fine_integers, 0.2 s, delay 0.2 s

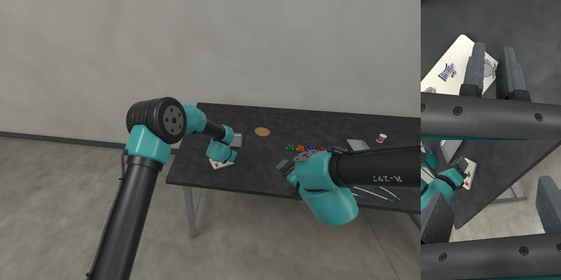R 456 -214 1052, 81 4 -59, -37 -73 -57, 94. L 743 -28 859, 65 -34 -68, -51 -86 -5, 17. Camera 55 9 1512, 77 8 -63, 10 -99 0
45591,-21403,105222,-23496,8886,-11745,9400,74321,-2833,85856,26336,-7493,11711,1654

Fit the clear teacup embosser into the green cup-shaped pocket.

45600,-21392,105219,-23502,8893,-11749,9400,73160,227,85567,24137,-10918,10270,1525
